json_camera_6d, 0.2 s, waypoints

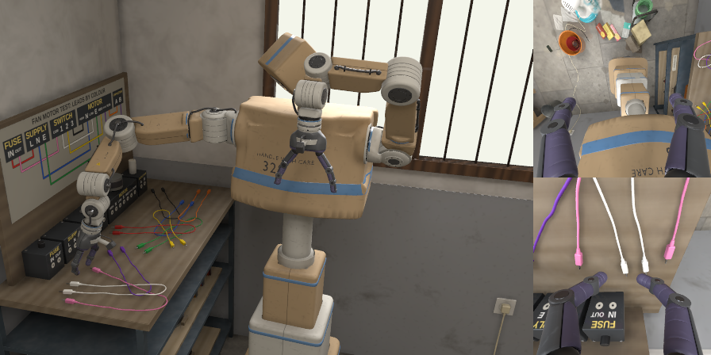R -579 281 1635, -32 84 44, -29 36 -89, 40, tips 0 -29 147, 0 28 146. L 101 16 1346, -3 92 39, -96 -14 25, 126, tips 0 75 146, 0 -74 147. Base. Camera 981, 3 -92 -38
{"right": {"position": [-0.579, 0.281, 1.635], "rotation": [0.903, 0.409, -0.129, -0.289, 0.357, -0.888], "gripper": 0.040, "thumb": [0.000, -0.029, 0.147], "index": [0.000, 0.028, 0.146]}, "left": {"position": [0.101, 0.016, 1.346], "rotation": [-0.287, 0.363, -0.887, -0.958, -0.136, 0.254], "gripper": 0.126, "thumb": [0.000, 0.075, 0.146], "index": [0.000, -0.074, 0.147]}, "base": [0.000, 0.000, 0.000]}

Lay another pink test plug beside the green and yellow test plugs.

{"right": {"position": [-0.573, 0.260, 1.680], "rotation": [0.896, 0.371, -0.246, -0.379, 0.348, -0.858], "gripper": 0.040, "thumb": [0.000, -0.029, 0.147], "index": [0.000, 0.028, 0.146]}, "left": {"position": [0.101, 0.016, 1.346], "rotation": [-0.286, 0.362, -0.887, -0.958, -0.137, 0.253], "gripper": 0.126, "thumb": [0.000, 0.075, 0.146], "index": [0.000, -0.074, 0.147]}, "base": [0.000, 0.000, 0.000]}
